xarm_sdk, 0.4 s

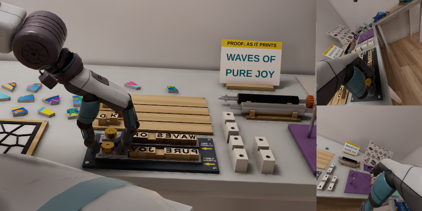R 775 -384 313, 0 0 -100, 100 0 0, 119, tips 21 -14 152, 30 130 154, 6 130 155. L 679 79 41, -1 0 -100, -65 76 0, 31, tips 21 -32 153, 33 -84 154, 8 -84 155. Camera 25 -273 502, 84 31 -45, 37 -93 5
right.set_servo_cartesian([774.7, -384.4, 312.9, -179.9, 0.1, 90.0])
right.set_gripper_position(850)
right.move_thumb(21.3, -13.6, 151.9)
right.move_index(30.0, 129.6, 153.6)
right.move_middle(5.7, 130.3, 154.5)
left.set_servo_cartesian([678.5, 78.6, 41.3, 179.9, -0.5, -139.5])
left.set_gripper_position(222)
left.move_thumb(21.5, -32.1, 153.2)
left.move_index(33.5, -83.5, 154.3)
left.move_middle(8.4, -83.7, 154.7)

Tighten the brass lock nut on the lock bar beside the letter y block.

right.set_servo_cartesian([773.1, -386.7, 313.2, -180.1, 0.0, 90.0])
right.move_thumb(21.2, -13.5, 151.9)
left.set_servo_cartesian([675.6, 76.5, 49.4, 179.7, 0.1, -140.0])
left.set_gripper_position(236)
left.move_thumb(21.5, -31.1, 153.2)
left.move_index(33.5, -84.0, 154.8)
left.move_middle(9.3, -84.7, 153.7)
